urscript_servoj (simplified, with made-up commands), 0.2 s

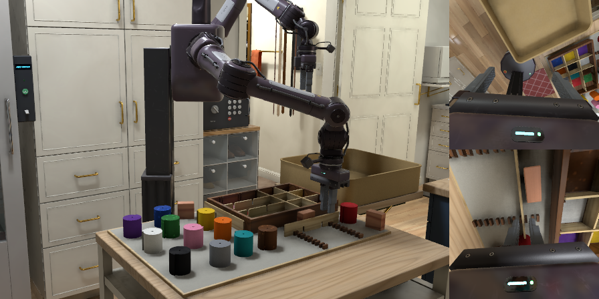R joints 47 70 -62 74 -74 -9 56, 437 -507 65, -1 0 -100, -54 84 1, 18. L joints 151 -8 -134 97 -27 55 -158, 440 -56 373, 0 0 -100, 0 -100 0, 110. Torso joints 885. Base. Camera 108 -1868 523, 2 98 -21, 100 -2 1
right: servoj([0.8278, 1.2300, -1.0878, 1.2850, -1.2923, -0.1537, 0.9759])
right: rq_move(213)
left: servoj([2.6411, -0.1319, -2.3407, 1.6875, -0.4753, 0.9526, -2.7654])
left: rq_move(0)
set_torso([0.885])
set_base([0.000, 0.000, 0.0000])

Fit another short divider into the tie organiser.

right: servoj([0.7994, 1.2140, -1.0984, 1.2524, -1.2428, -0.1549, 0.9506])
left: servoj([2.6404, -0.1305, -2.3429, 1.6878, -0.4746, 0.9523, -2.7673])
set_base([0.000, 0.000, -0.0001])
